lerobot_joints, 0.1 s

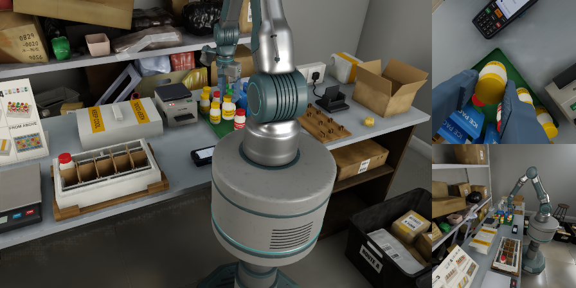R joints -1 27 125 0 28 47, 465 10 188, 0 0 -100, 71 70 0, 37. Torso joints 241. Base. Camera -651 340 790, 79 -21 -58, -25 -97 1
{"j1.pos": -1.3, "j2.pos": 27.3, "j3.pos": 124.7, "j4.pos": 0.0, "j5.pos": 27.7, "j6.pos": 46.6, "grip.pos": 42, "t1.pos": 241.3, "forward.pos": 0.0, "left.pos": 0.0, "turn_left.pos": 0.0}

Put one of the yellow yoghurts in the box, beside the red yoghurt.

{"j1.pos": -6.2, "j2.pos": 22.2, "j3.pos": 125.1, "j4.pos": 0.1, "j5.pos": 32.6, "j6.pos": 51.4, "grip.pos": 33, "t1.pos": 241.3, "forward.pos": 0.1, "left.pos": 0.0, "turn_left.pos": 0.0}
